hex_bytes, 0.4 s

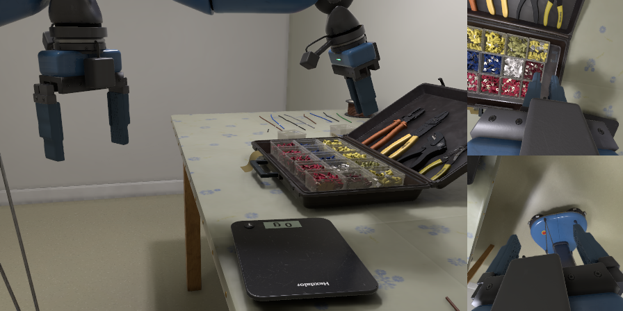R -196 148 574, 0 100 0, -59 0 -81, 94. L 257 142 835, 36 93 7, 20 0 -98, 18. Camera 326, 0 28 96, 100 0 0

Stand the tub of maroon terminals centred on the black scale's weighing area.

7FC8048E28008008000007B28038CA800800800CF3
